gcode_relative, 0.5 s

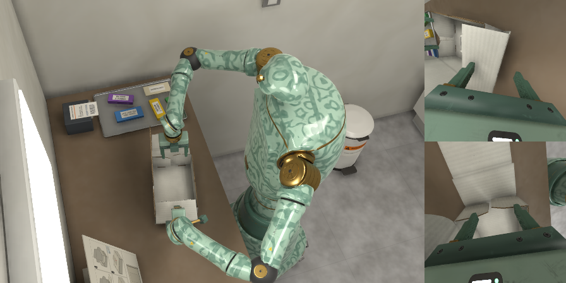R 418 -95 87, -3 1 -100, -100 0 3, 79. L 431 195 85, 1 -58 -82, 1 82 -58, 86. Base. Camera 492 994 1705, -12 -57 -81, -99 13 5

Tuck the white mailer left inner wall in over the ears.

T1 G91 G1 X0.0 Y0.0 Z0.0 A0.0 B0.0 C0.0 S79.4
T2 G91 G1 X-6.2 Y-56.6 Z-3.7 A7.2 B4.6 C-0.1 S57.1
